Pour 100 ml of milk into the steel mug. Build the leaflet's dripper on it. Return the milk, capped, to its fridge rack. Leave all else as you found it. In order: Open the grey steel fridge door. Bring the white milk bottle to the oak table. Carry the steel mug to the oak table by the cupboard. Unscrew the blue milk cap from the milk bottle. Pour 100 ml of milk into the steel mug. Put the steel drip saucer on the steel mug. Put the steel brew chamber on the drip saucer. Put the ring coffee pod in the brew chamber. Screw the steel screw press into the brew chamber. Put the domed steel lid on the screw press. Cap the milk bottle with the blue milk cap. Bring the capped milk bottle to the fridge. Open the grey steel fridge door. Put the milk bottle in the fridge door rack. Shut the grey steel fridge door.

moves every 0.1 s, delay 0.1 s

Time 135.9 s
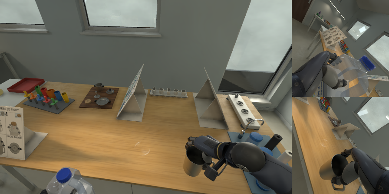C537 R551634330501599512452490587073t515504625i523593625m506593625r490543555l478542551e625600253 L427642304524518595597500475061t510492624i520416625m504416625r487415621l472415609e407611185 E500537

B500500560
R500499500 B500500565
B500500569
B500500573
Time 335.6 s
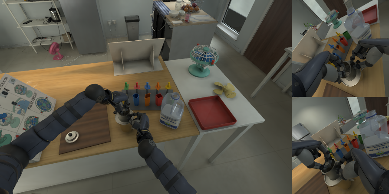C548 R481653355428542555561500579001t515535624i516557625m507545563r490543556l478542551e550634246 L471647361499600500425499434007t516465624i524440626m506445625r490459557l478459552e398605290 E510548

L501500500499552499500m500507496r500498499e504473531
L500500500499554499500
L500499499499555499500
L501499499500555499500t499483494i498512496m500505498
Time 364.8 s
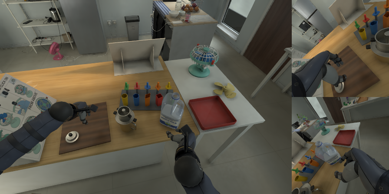C548 R530636324457560567590526534018t515524624i515570626m506544574r490540566l479539559e571635224 L422653350501600500525500403034t515478625i524428626m506428626r490460566l478461559e381604258 E510548

R514504494491513502500e498501512 L463526490500483501500
R514504493491513502500e495501510 L464524491500488501500
R515504494492513502500e489502507 L467521492500494500500
R515504494492512501500 L468520492500497500500
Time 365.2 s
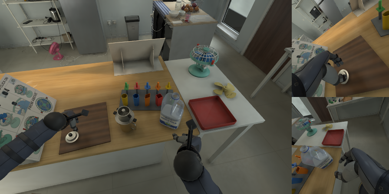C548 R537638321468567567594533512018t515524624i515570626m506544574r490540566l479539559e568636227 L407664346501600500545500410034t515478625i524428626m506428626r490460566l478461559e380604251 E510548

R513504494492511501500 L470518492
R508502496494507501500 L481511495
hold
R501501500500501500500
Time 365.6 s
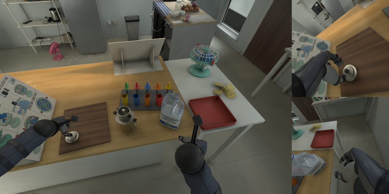C548 R542639319475573564594535497018t515524624i515570626m506544574r490540566l479539559e564636229 L397670343501600500546500411034t515478625i524428626m506428626r490460566l478461559e379602248 E510548

hold
R500500500
L500502500
L500514501500501501500
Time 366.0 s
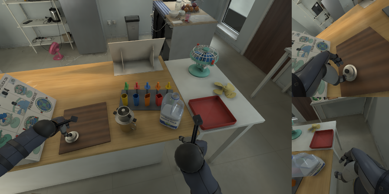C548 R542640319476573564594535496018t515524624i515570626m506544574r490540566l479539559e564636228 L397669343501600500546500411034t515478625i524428626m506428626r490460566l478461559e379602248 E510548

L500524501
L501523501
L501516500
L500508500
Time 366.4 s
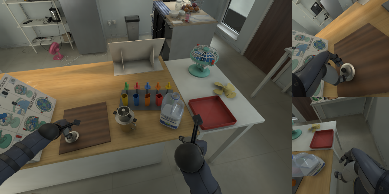C548 R542640319476573564594534496018t515524624i515570626m506544574r490540566l479539559e564636228 L397678343500600500545500411034t515478625i524428626m506428626r490460566l478461559e382607248 E510548

hold
hold
hold
hold
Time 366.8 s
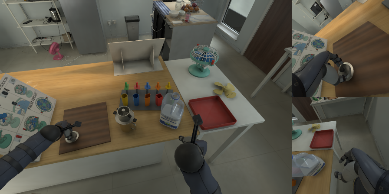C548 R542640319476573564594534496018t515524624i515570626m506544574r490540566l479539559e564636228 L397679343500600500545500411034t515478625i524428626m506428626r490460566l478461559e383607248 E510548

hold
L499500500
hold
hold
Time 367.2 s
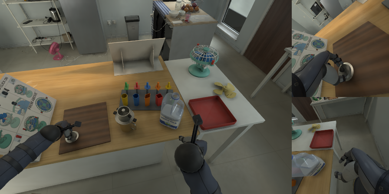C548 R542640319476573564594534496018t515524624i515570626m506544574r490540566l479539559e564636228 L396679343500600500545500411034t515478625i524428626m506428626r490460566l478461559e383607248 E510548

hold
Lt500493500i500506500m500506500
hold
Lt500494499i500507499m500506499
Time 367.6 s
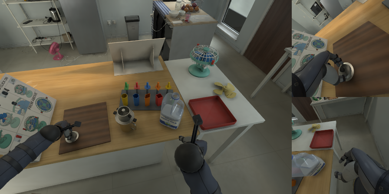C548 R542640319476573564594534496018t515524624i515570626m506544574r490540566l479539559e564636228 L396679343500600500545500411028t515474625i524432626m506431626r490460566l478461559e383607248 E510548

Lt500494499i500507499m500506499
Lm500506500
Lt500497500i500504500m500505500
Lt500497500i500504500m500505500
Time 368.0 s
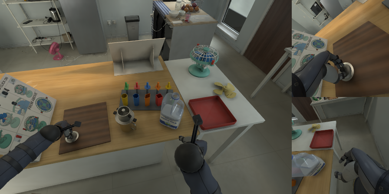C548 R542640319476573564594534496018t515524624i515570626m506544574r490540566l479539559e564636228 L396679343500600500545500411014t515468624i524439625m506439625r490460566l478461559e383607248 E510548

Lt500502500i500499500m500505500
Lm500503500
Lt501494499i499502500m500501499
Lt501487497i499506499m500502498r500500497l501500497
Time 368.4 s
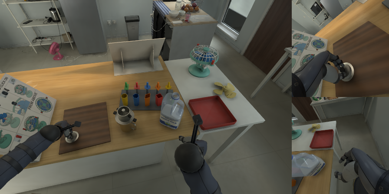C548 R542640319476573564594534496018t515524624i515570626m506544574r490540566l479539559e564636228 L396679343500600500545500411014t515470624i524439625m506443626r490460566l478461559e383607248 E510548

Lt501491498i500504499m500501499
Li500504499m500503499r500500497
Lt501492497i499505498m499504498r500500497l501500498
Lt501491497l501500498
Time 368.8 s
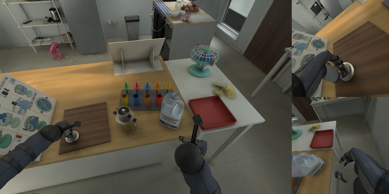C548 R542640319476573564594534496018t515524624i515570626m506544574r490540566l479539559e564636228 L396679343500600500545500411010t515466624i524440626m507442625r490460562l479461557e383607248 E510548

Li499506498m500504498r500500497l500500498
Lr500499497l500500498
Ll500500498
hold
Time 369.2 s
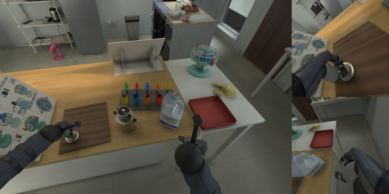C548 R542640319476573564594534496018t515524624i515570626m506544574r490540566l479539559e564636228 L396679343500600500545500411009t515466624i524440625m506443625r490460559l479461554e383607248 E510548

Lr500499498l500499498
hold
hold
L501484500i498506498r499499499l500499499
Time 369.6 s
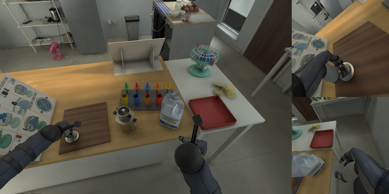C548 R542640319476573564594534496018t515524624i515570626m506544574r490540566l479539559e564636228 L396679343500600500545500411009t515466624i524440625m507443625r490459557l479460552e383607248 E510548

L503467501500501500500e486482502
L511459503500504500500e484478506
L520459504499508500500t501489497i499508498r500499499l500499500
L527458506499510500500t501490498i499507498
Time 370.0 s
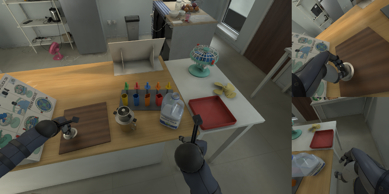C548 R542640319476573564594534496018t515524624i515570626m506544574r490540566l479539559e564636228 L400666344500600500542500409010t515466624i524440625m507443625r490458556l478459551e377599250 E510548

L531459508500511500500t501489497i499508498
L534461508500511500500t501490497i498507498
L536463508500512500500t502491497i498506498m500503499
L538466509500512499500
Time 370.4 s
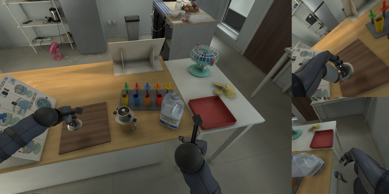C548 R542640319476573564594534496018t515524624i515570626m506544574r490540566l479539559e564636228 L413649347499600500527500404009t514466624i524440626m507443625r490457556l478458551e375595257 E510548

L540468509500511499500
L542470510499511500500
L543472510499512500500
L545476510500512499500
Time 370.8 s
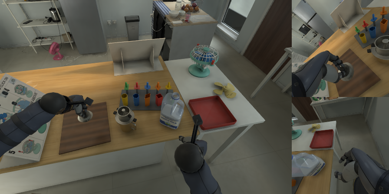C548 R542640319476573564594534496018t515524624i515570626m506544574r490540566l479539559e564636228 L430635352499600500510500400010t515466624i523440626m507443625r490457556l478458551e380599269 E510548

L547482511500512499500
L549488511500512500500
L550494511500512500500
L551498512500511499500
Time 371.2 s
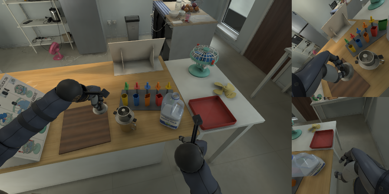C548 R542640319476573564594534496018t515524624i515570626m506544574r490540566l479539559e564636228 L451629356499600500491500400010t515466624i523440626m507443625r490457556l478458551e393605283 E510548

L549501511500510499500
L538509508501507500500
L525516505501504500500t501489497i499508497
L512513502t501490497
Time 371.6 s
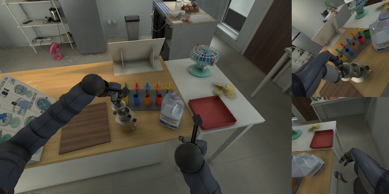C548 R542640319476573564594534496018t515524624i515570626m506544574r490540566l479539559e564636228 L469631360499600500479500402010t515466624i524440626m507443625r490457556l478458551e404610290 E510548

hold
hold
L500500500
L501501500
